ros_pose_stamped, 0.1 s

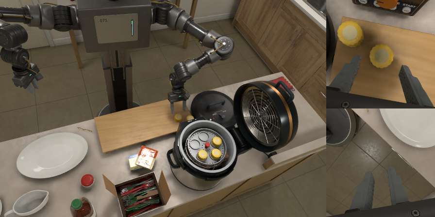R 368 -422 351, 0 0 -100, 89 -46 0, 22. L 463 290 118, 43 3 -90, 8 -100 0, 62. Base. Camera 1152 -90 1245, -52 21 -82, 24 97 10
right_pose: {position: {x: 0.3683, y: -0.4225, z: 0.3509}, orientation: {x: 0.856, y: 0.518, z: 0.001, w: 0.001}}
right_gripper: {position: 0.0224}
left_pose: {position: {x: 0.4625, y: 0.2903, z: 0.1176}, orientation: {x: -0.974, y: -0.036, z: -0.222, w: 0.009}}
left_gripper: {position: 0.0623}
base: {forward: 0.0000, left: 0.0000, turn_left: 0.000}

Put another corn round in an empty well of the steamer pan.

right_pose: {position: {x: 0.3685, y: -0.4225, z: 0.3508}, orientation: {x: 0.856, y: 0.517, z: 0.001, w: 0.001}}
left_pose: {position: {x: 0.4658, y: 0.2901, z: 0.1124}, orientation: {x: -0.974, y: -0.036, z: -0.222, w: 0.010}}
base: {forward: 0.0001, left: 0.0000, turn_left: 0.000}
